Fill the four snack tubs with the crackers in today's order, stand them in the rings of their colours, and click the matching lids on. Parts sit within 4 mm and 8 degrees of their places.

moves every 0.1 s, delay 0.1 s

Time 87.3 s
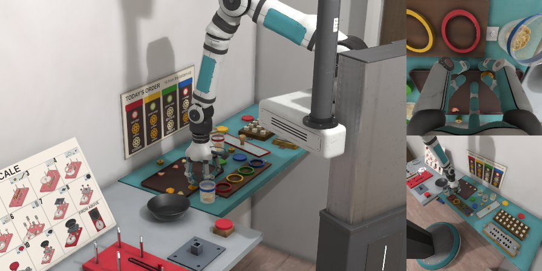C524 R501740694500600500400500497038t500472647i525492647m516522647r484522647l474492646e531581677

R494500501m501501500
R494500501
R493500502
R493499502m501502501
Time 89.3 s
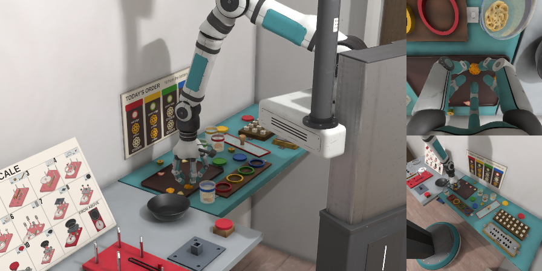C524 R490738691500600500400500501039t500472647i525492647m516523647r484522647l474492646e527583672

R500510501500509501500
R501505500
R501501499
hold
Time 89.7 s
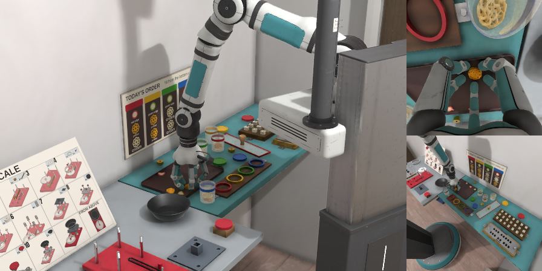C524 R490742691500600500401500511039t500473646i525492647m516523647r484522647l474492646e527585673

hold
Rt500501500i498501500m499498500r502498500l501500500
Rt500505500i495502500m497496500r504495500l504501500
Rm497496500
Rt500505500i495501500m497496500r504495499l504501500
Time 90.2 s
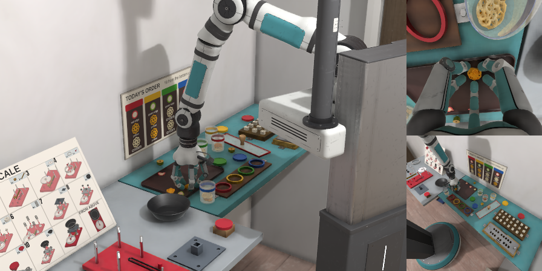C524 R490742691500600500401500511033t500475647i523493647m515520647r486520647l476492646e527586673

Rt500504500i496501500m497496500l505502500
Rt500501499i497501498m498498498r502497498l502501499
Rt500503498i495502497m497496497r503495497l503501498
Rr504495497
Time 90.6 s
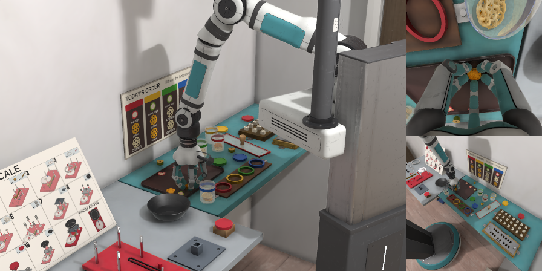C524 R490742691500600500401500511028t500477647i520494647m513518647r487517647l480494646e527585673

Ri496501498m498497499r504496498
Rr504497498
hold
R501497500
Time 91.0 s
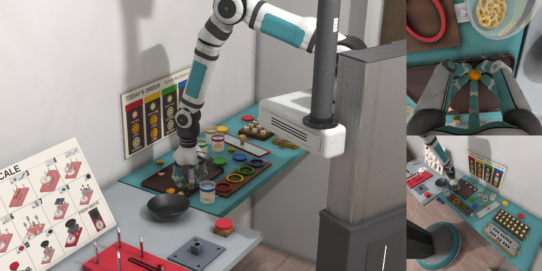C524 R490742691500600500401500511028t500478646i520494646m513518646r487517647l481494645e527586673

R501488500
R502477501
R503465508
R505458517
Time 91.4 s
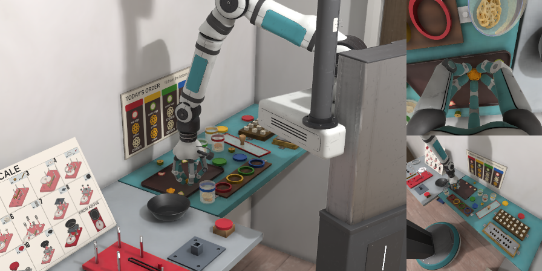C524 R490733693500600501401500511028t500478646i520494646m513518647r487517647l481494645e530578672

R508464531
R510476544
R511488552
R512495554
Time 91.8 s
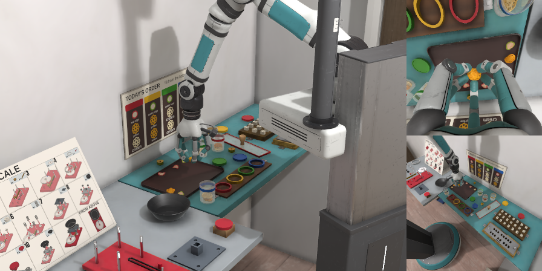C524 R494722710499600500401499511028t500478646i520494646m513518647r487517647l481494645e538572680

R513499554
R513499554
R513499553
R512499553
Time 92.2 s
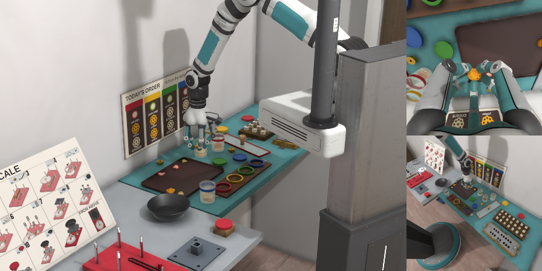C524 R499722734500600500401500511028t500478646i520494646m513518647r487517647l481494645e544578691

R512499554
R513499554
R513499554
R512499554
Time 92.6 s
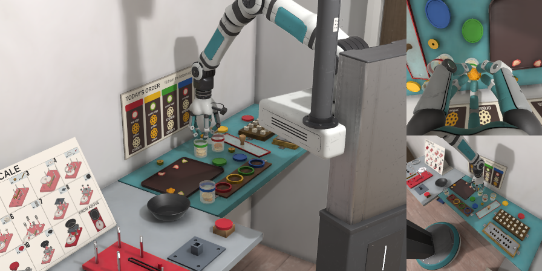C524 R504722758500600500401500511028t500478646i520494646m513518647r487517647l481494645e549587701

R512499554
R512500553
R512502548
R510505542
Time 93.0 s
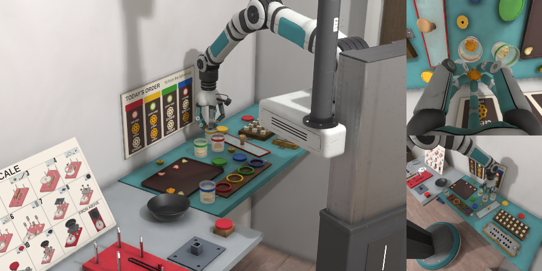C524 R509722782500600500401500511028t500478646i520494646m513518647r487517647l481494645e554603710

R507509529
R504512515
R502508506
hold
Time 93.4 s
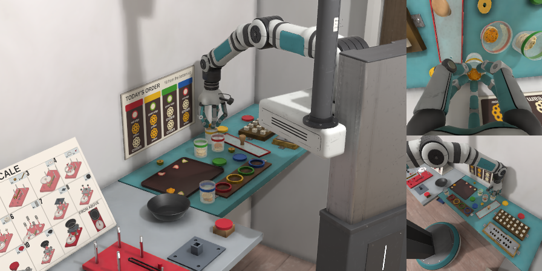C524 R511727790500600500401500511028t500478646i520494646m513518647r487517647l481494645e556615712

R501499499
hold
Ri497501499r504498499l501499500
Rt500501499i499500499m499499499r501499499
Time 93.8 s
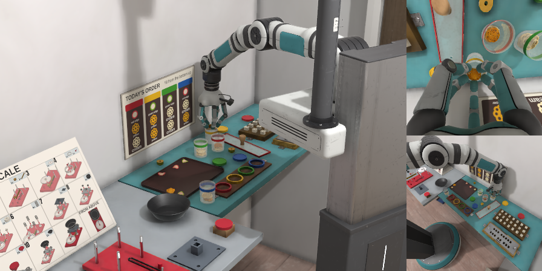C524 R511727790500600500401500511028t500478646i520494646m513518647r487517647l481494645e556616712

Rt500499500i499500500m500499500r500499500l500501500
Rt500501500i499500500m500499500r500499500l500501500
Rt500501500i499500500m500499500
Rt500501500m499500500r501500500
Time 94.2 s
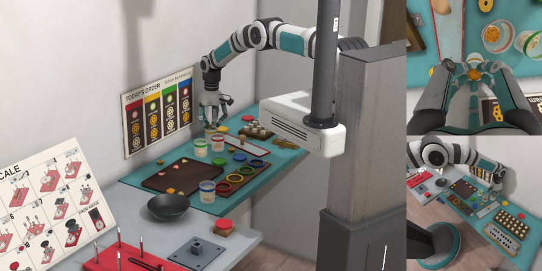C524 R510727790500600500401500511029t500477647i521493647m514518647r486517647l480494645e556616712

hold
Ri500500499m500500499r501500499
Rt500496499i503499499m502503499r498503499l496499500
Rt500491499i509497499m505507499r495508498l492497500
Rt500491500i509497500m505507500r494509499l492497501
Rt500496500i506498500m503505500r496506500
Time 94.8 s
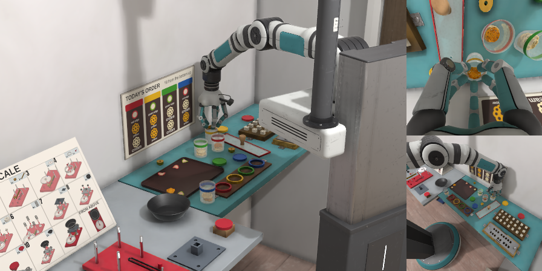C524 R510727790500600500401500511035t500474646i523492646m515520646r485520646l478493645e556616712

Rt500500501i502499501m501502501r499502501l497499501
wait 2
Rm500499500
Rl499500500
hold
Rt500502500i499501500m499499500r500499500l501500500
R500493495500501500500t500504500i497501500m497497500r502497500l503501500
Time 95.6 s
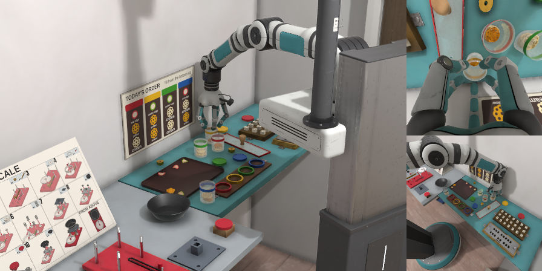C524 R510727790500600500401500511045t500470647i529490647m518525647r482525647l471491646e556616712

R497486488t500504498i495502498m496496498r503496498l505501498
R491485475t500501500i499500500m499499500r501500500l501500500
R486490461m500499500r500501500
R483494452t500503500i497501499m498497499r502497499l503501499
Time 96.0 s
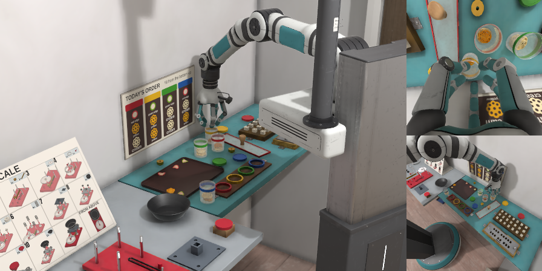C524 R508723785500600500401500512037t500474646i525492646m515522646r484522646l475492645e555607710

R482497449t500500501i500500501m500499500r499500500l499500500
R482499448t500501500i499500500m499499500r500499500l500501500
R482499448t500499500m501501501r500500501l499500501
R482498448
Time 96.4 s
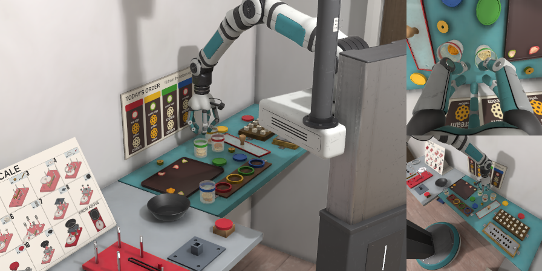C524 R499722760500600501401500512037t500474647i525492647m515521646r484522646l474492646e546589700

R483498449
R483499449
R482499449
R482499449
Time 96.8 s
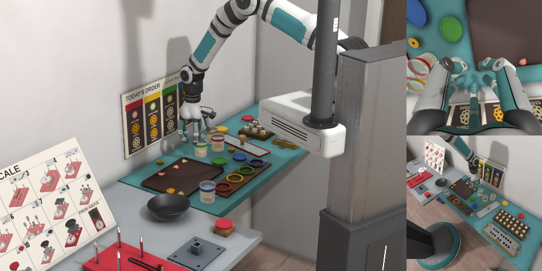C524 R492722740500600501401500512037t500474646i525491646m516521647r484522646l474492646e542583692

R482499449
R482499448
R482499449
R483499449
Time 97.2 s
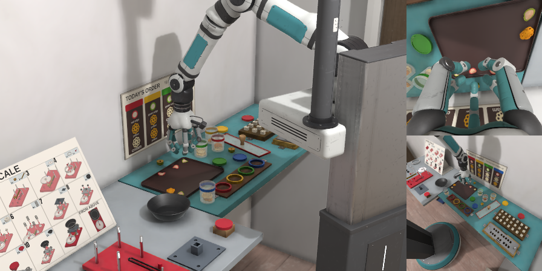C524 R483722718500600501401500512037t500474646i525491646m516521647r484522646l474492646e535578681

R482499449
R482500450
R484502453
R488504465
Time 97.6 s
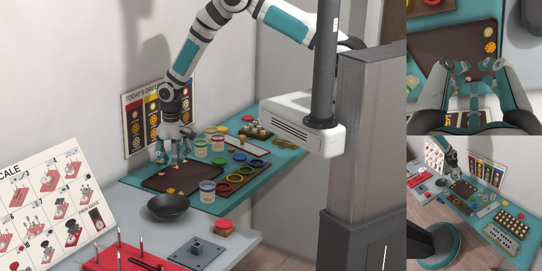C524 R475722695500600501401500512037t500474646i525491646m516521647r484522646l474492646e529576669

R493507478
R497505489
hold
hold
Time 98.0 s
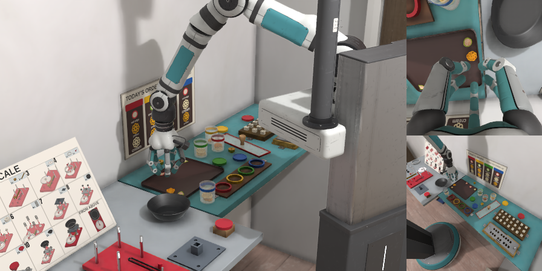C524 R471725684500600501401500512037t500474646i525491646m516521647r484522646l474492646e526578663

hold
hold
R496509498
R491519496
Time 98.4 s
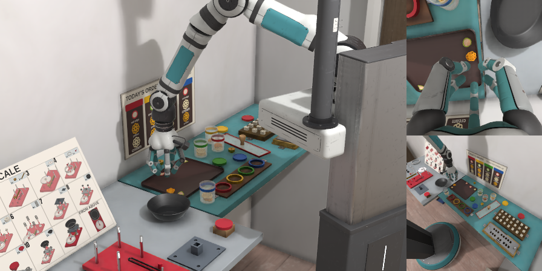C524 R470725684500600500401500512037t500474646i525491646m516521647r484522646l474492646e526578663

R493526496
R497528498
R500523500
R501514500
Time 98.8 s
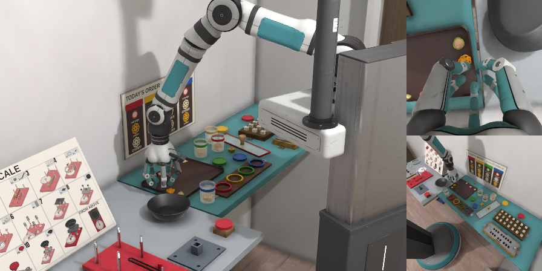C524 R467737683500600500401500512037t500474646i525491646m516521647r484522646l474492646e522588664

R501506500
R502502500
R503500502
R504500505
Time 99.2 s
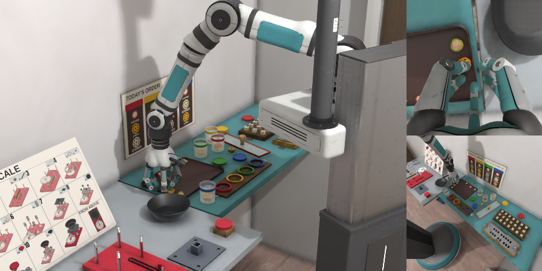C524 R468740683500600500401500512036t500474646i525491646m516521647r484522646l474492646e521592664

R505500507t500499501
R506499508t500498501
R506499508
R505500506
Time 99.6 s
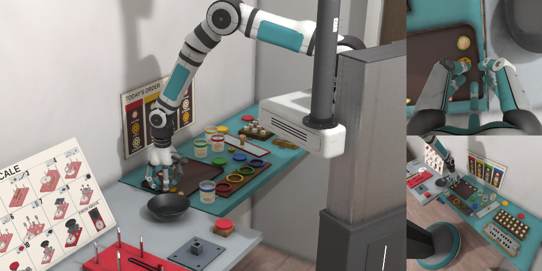C524 R469740687500600500401500512037t500474646i525491646m516521647r484522646l474492646e522591666

R503499503t500498501
R503497501
R506492499
R510487497
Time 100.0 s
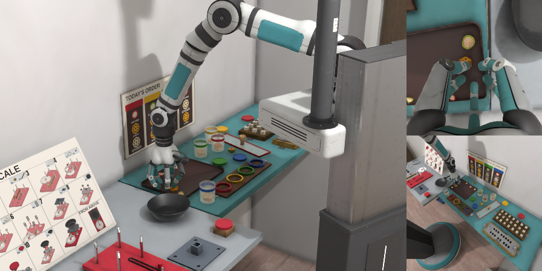C524 R471739687500600500401500512038t500472647i525491646m516521647r484522646l474492646e522590667

R514489496t500501500
R516495496
R510498497
R504499499
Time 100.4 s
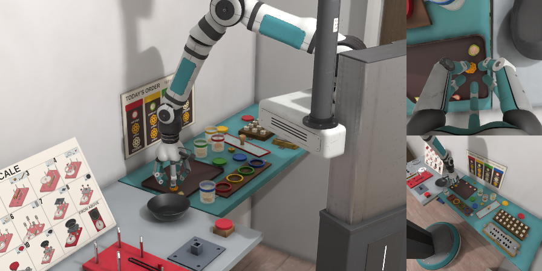C524 R476736686500600500401500512037t500473647i525491646m516521647r484522646l474492646e524585667

hold
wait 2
R504502502500501500500
R506506505500502500500
R504508504500503500500
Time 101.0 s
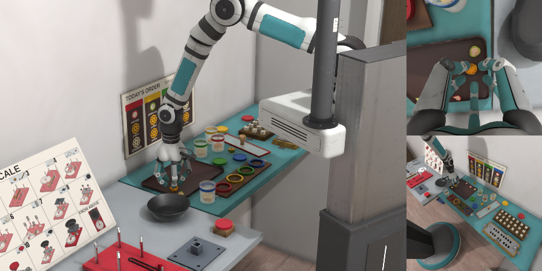C524 R477737687500600500401500513037t500473647i525491646m516521647r484522646l474492646e524586668

R502509502500503500500
R502509500500503500500
R501507500500503501500
R501504500
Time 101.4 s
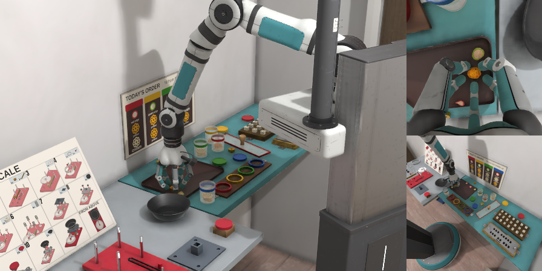C524 R477741688500600500401500517037t500473647i525491646m516521647r484522646l474492646e523589668

hold
hold
Rt500503499i499501500m499498500r501499500l501500500
Rt500506500i496502500m497496500r503496500l504501500
hold
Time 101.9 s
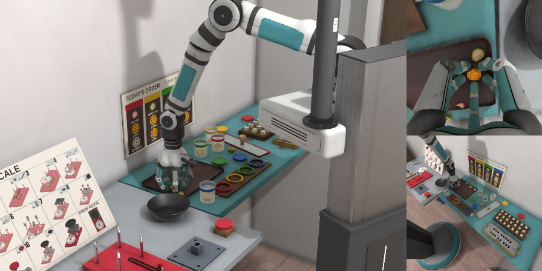C524 R477742688500600500402500518035t500475647i525492646m515521647r485521646l475492646e523590668

Rt500505500i496501500m497496500r503496500l504501500
Ri495501500m497497500r503496500l505501500
Rt500501499i498500500m499499499r501499500l501500500
Rt500504498i496501498m496495497r503496498l505502498
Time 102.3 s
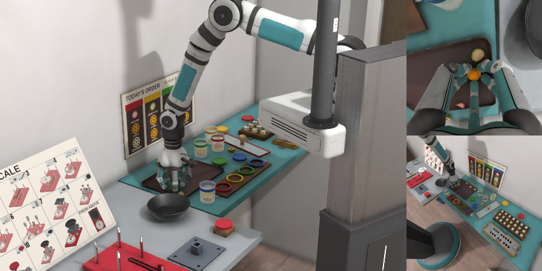C524 R477742688500600500402500518027t500479647i520493647m513518647r488517647l478493647e523590668

hold
hold
Ri498501499m497496498r502497498
Rl504501498
hold
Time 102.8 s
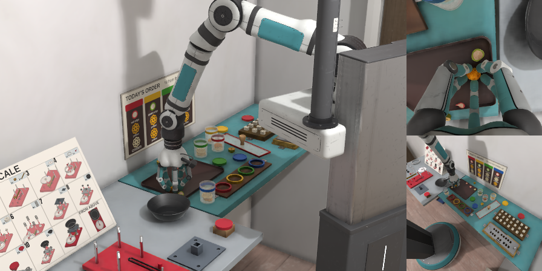C524 R477742688500600500402500518026t500480647i520493646m513517647r488517647l478493647e523590668

hold
R501489500
R502477501
R504465506
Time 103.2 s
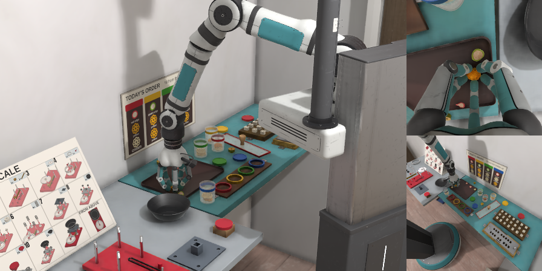C524 R477740688500600500402500518026t500480647i520493646m513517647r488517646l478493647e523588668

R506459514
R510464528
R514474539
R516486547
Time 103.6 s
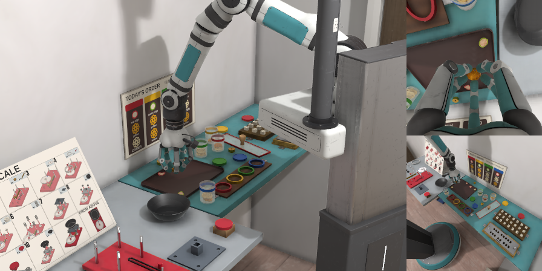C524 R479725694499600500402499518026t500480647i520493646m513517647r488517646l478493647e530576670

R517495550
R518499550
R518499550
R518499550
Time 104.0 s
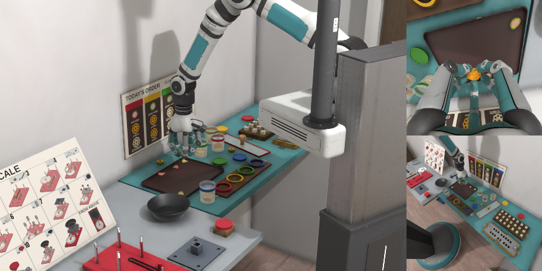C524 R486722716499600500402499518026t500480647i520493646m513517647r488517646l478493647e536577681

R517499550
R518499550
R518498550
R518499550
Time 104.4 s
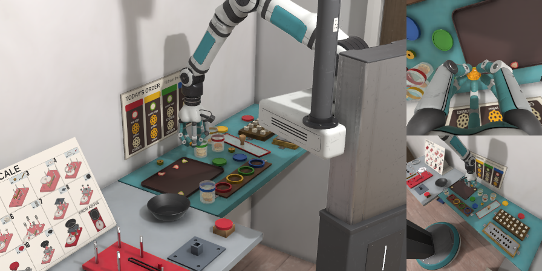C524 R495722741499600500402500518026t500480647i520493646m513517647r488517646l478493647e544583695

R517499550
R518499549
R518499549
R518499550
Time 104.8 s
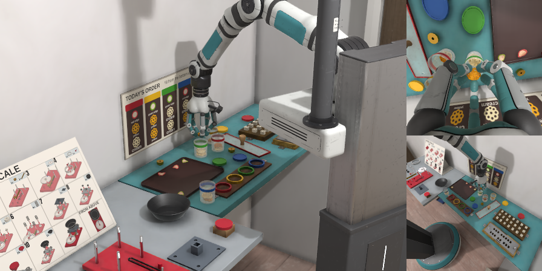C524 R502722763500600500402500518026t500480647i520493646m513517647r488517646l478493647e550593704

R517500549i498502499l505500498
R516503546
R514506540
R510510526
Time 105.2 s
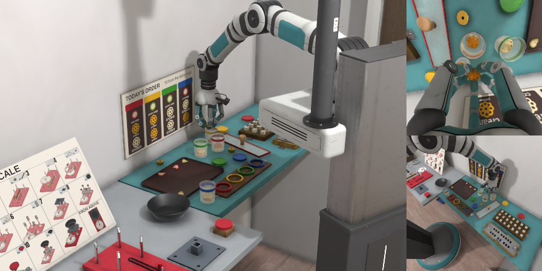C524 R509723784500600499402500518026t500480647i520494646m513517647r488517646l478493647e555609711

R505511512
R502507503
R501501500501500500500
hold
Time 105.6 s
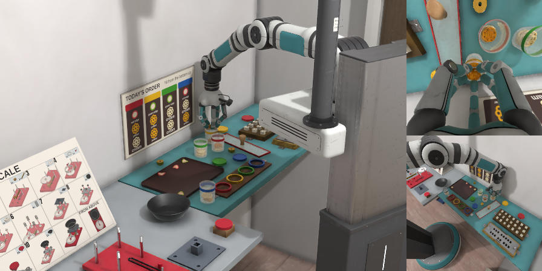C524 R511727790500600500402500518026t500480647i520494646m513517647r488517646l478493647e556616712

R501499499i498500499l505502498
Rt500502499m498497498r501498499l503501498
Rt500501500i499500500m499499500r500499500l501500500
Rt500501500i500501500m499500500r500499500l500499500
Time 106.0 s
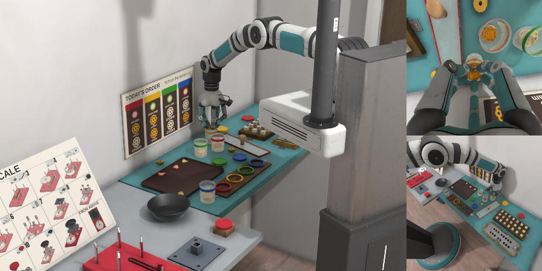C524 R511727790500600500402500518026t500480647i520493646m513517647r488517646l478493647e556615712

Rt500501500m499500500r501500500
Rt500501500m500499500r501500500l501500500
hold
Rt500501499
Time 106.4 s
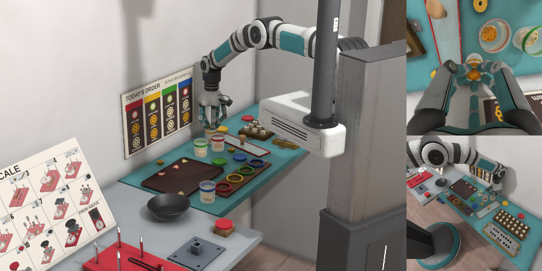C524 R511727790500600500402500518027t500479647i521494647m513518647r487518647l477492647e556615712

Rm499499499r501499499
Rt500497499i503499500m501502499r498502499l498499499
Rt500492499i507498500m504505499r496505499l494498499
Rt500489499i510497500m506508499r494508499l490497499
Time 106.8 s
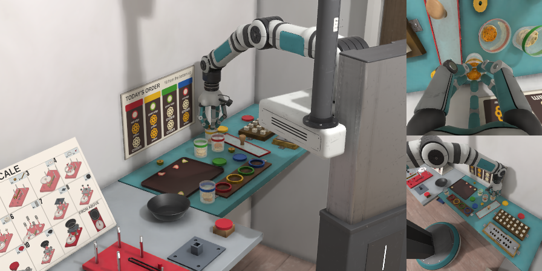C524 R511727790500600500402500518028t500479647i521493647m513518647r487518647l477492647e556615712

Rt500493500i506498500m504505500r496505500l493498500
Rl498500500
hold
Rt500501500
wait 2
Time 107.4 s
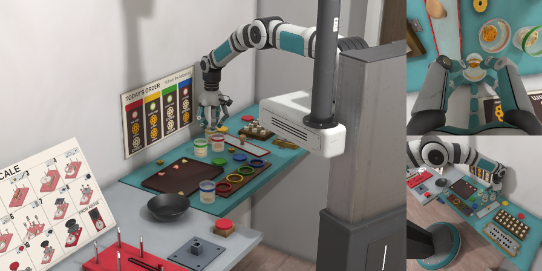C524 R511727790500600500402500518044t500470646i529491646m518525647r482524646l471491646e556615712

R499492495t500502500i498500500m498498500r501499500l501500500
R496486489t500504500i495501500m497496500r502497500l504501500
R489486476
R482491464t500504500i495501500m497496500r502497500
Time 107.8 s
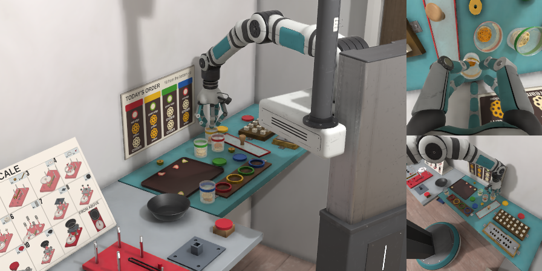C524 R508723785500600500402500518038t500473646i525492647m516522647r484522646l474491646e554607710

R478494457t500504500i497501500r502497500l504501500
R478497456t500499500i499500500m499499500r500501500l500500501
R477499455t500502499i495502498m497496498r503497499l504502499
R477499455t500501500i499501500m499499500r500500501l501500500
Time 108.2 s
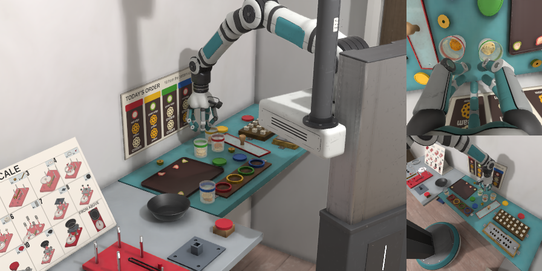C524 R498722765500600501402500518034t500475646i522492646m514519646r485521646l476492647e547595703

R478499455t500501500m499499499r500499500l502501499
R478499455t500502500i497501499m498497499r501498499l504501499
R477499455t500502499r502497498
R477499456m498497499
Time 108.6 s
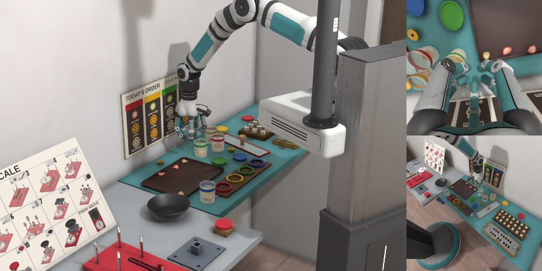C524 R487722746500600501402500518028t500478646i519494645m512516645r486518645l480493645e540588694

R479500458t500499501i502499501m502502501r499502501l498499501
R481501462t500501500i499500500m499499500r501499500l501500500
R487505472
R493507484t500499500i502499501m501502501r500500501l499500501
